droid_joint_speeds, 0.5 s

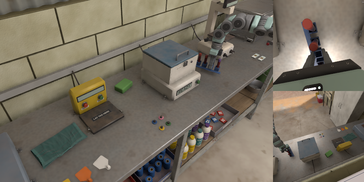R joints -41 10 24 12 40 -30 0, 647 44 53, 1 -1 -100, 20 -98 1, 29. Torso joints 541. Base. Camera 160 1299 855, 54 -55 -64, -72 -70 0

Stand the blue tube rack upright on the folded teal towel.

[0.16, -0.19, 0.02, 0.32, 0.32, -0.12, 0.19, 0.77, 0.000, 0.000, 0.000, 0.000]
